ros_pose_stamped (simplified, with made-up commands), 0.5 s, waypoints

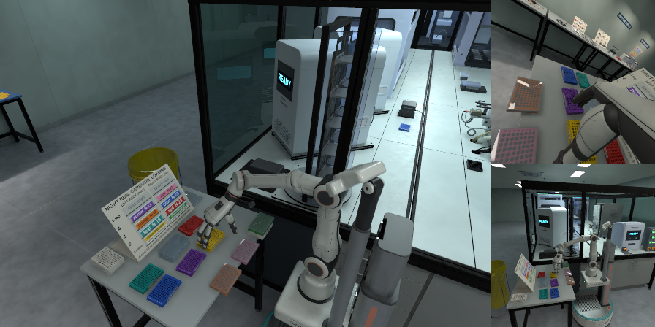R 511 89 89, -2 3 -100, 51 86 2, 136, tips 21 -14 176, 34 146 177, 9 147 178, -14 57 94, -30 56 84. Base. Camera -73 867 1094, 42 -74 -53, -87 -49 -1
pose: {position: {x: 0.5106, y: 0.0895, z: 0.0890}, orientation: {x: -0.262, y: -0.965, z: -0.012, w: 0.013}}
gripper: {position: 0.1363}
thumb: {thumb_x: 0.0209, thumb_y: -0.0139, thumb_z: 0.1757}
index: {index_x: 0.0336, index_y: 0.1464, index_z: 0.1774}
middle: {middle_x: 0.0094, middle_y: 0.1470, middle_z: 0.1778}
ring: {ring_x: -0.0141, ring_y: 0.0572, ring_z: 0.0937}
little: {little_x: -0.0302, little_y: 0.0555, little_z: 0.0842}
base: {forward: 0.0000, left: 0.0000, turn_left: 0.000}

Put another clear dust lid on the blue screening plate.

pose: {position: {x: 0.6356, y: -0.0594, z: 0.0873}, orientation: {x: -0.539, y: -0.842, z: -0.005, w: 0.003}}
gripper: {position: 0.1358}
thumb: {thumb_x: 0.0209, thumb_y: -0.0140, thumb_z: 0.1759}
index: {index_x: 0.0335, index_y: 0.1461, index_z: 0.1783}
middle: {middle_x: 0.0093, middle_y: 0.1472, middle_z: 0.1778}
ring: {ring_x: -0.0142, ring_y: 0.0572, ring_z: 0.0936}
little: {little_x: -0.0303, little_y: 0.0557, little_z: 0.0848}
base: {forward: 0.0000, left: -0.0001, turn_left: 0.000}
